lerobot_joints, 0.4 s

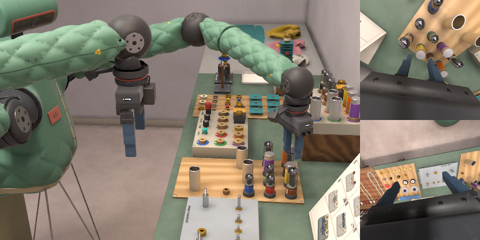R joints 15 118 5 116 124 -96 25, 507 -539 347, 0 0 -100, 0 100 0, 110. L joints 106 3 -106 65 -70 84 -95, 889 -178 119, 0 0 -100, -44 90 0, 41. Torso joints 489. Base. Camera 676 -1408 793, -8 90 -42, 100 7 -3
{"right_j1.pos": 15.4, "right_j2.pos": 118.1, "right_j3.pos": 4.9, "right_j4.pos": 116.4, "right_j5.pos": 123.7, "right_j6.pos": -95.6, "right_j7.pos": 25.5, "right_grip.pos": 100, "left_j1.pos": 106.2, "left_j2.pos": 3.0, "left_j3.pos": -105.5, "left_j4.pos": 65.3, "left_j5.pos": -69.5, "left_j6.pos": 83.6, "left_j7.pos": -94.9, "left_grip.pos": 37, "t1.pos": 489.2, "forward.pos": 0.0, "left.pos": 0.0, "turn_left.pos": 0.0}

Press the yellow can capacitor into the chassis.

{"right_j1.pos": 15.3, "right_j2.pos": 118.2, "right_j3.pos": 5.1, "right_j4.pos": 116.3, "right_j5.pos": 123.8, "right_j6.pos": -95.6, "right_j7.pos": 25.4, "right_grip.pos": 100, "left_j1.pos": 105.2, "left_j2.pos": 3.1, "left_j3.pos": -107.2, "left_j4.pos": 65.9, "left_j5.pos": -69.6, "left_j6.pos": 81.4, "left_j7.pos": -94.8, "left_grip.pos": 37, "t1.pos": 488.1, "forward.pos": 0.0, "left.pos": 0.0, "turn_left.pos": 0.0}
